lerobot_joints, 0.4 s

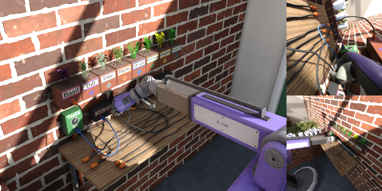R joints 12 80 177 49 -58 -127, 805 -30 90, 60 -7 -79, 11 99 0, 0, tips 18 46 122, 16 62 122, 6 36 82, -8 29 69, -16 30 60. Torso joints 711. Base. Camera -40 696 878, 58 -62 -53, -73 -68 0
{"j1.pos": 11.5, "j2.pos": 80.1, "j3.pos": 177.2, "j4.pos": 49.2, "j5.pos": -58.0, "j6.pos": -127.3, "grip.pos": 0, "thumb_x.pos": 17.9, "thumb_y.pos": 46.1, "thumb_z.pos": 121.7, "index_x.pos": 16.1, "index_y.pos": 62.5, "index_z.pos": 122.3, "middle_x.pos": 6.0, "middle_y.pos": 36.4, "middle_z.pos": 81.6, "ring_x.pos": -7.7, "ring_y.pos": 28.9, "ring_z.pos": 68.8, "little_x.pos": -16.4, "little_y.pos": 30.0, "little_z.pos": 59.8, "t1.pos": 711.4, "forward.pos": 0.0, "left.pos": 0.0, "turn_left.pos": 0.0}

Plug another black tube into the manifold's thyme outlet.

{"j1.pos": 11.6, "j2.pos": 80.2, "j3.pos": 191.8, "j4.pos": 49.3, "j5.pos": -57.8, "j6.pos": -127.3, "grip.pos": 0, "thumb_x.pos": 18.3, "thumb_y.pos": 67.9, "thumb_z.pos": 111.0, "index_x.pos": 19.4, "index_y.pos": 40.7, "index_z.pos": 115.5, "middle_x.pos": 7.1, "middle_y.pos": 35.3, "middle_z.pos": 76.6, "ring_x.pos": -8.1, "ring_y.pos": 28.5, "ring_z.pos": 63.9, "little_x.pos": -16.3, "little_y.pos": 30.5, "little_z.pos": 57.8, "t1.pos": 711.4, "forward.pos": 0.2, "left.pos": 0.0, "turn_left.pos": 0.0}
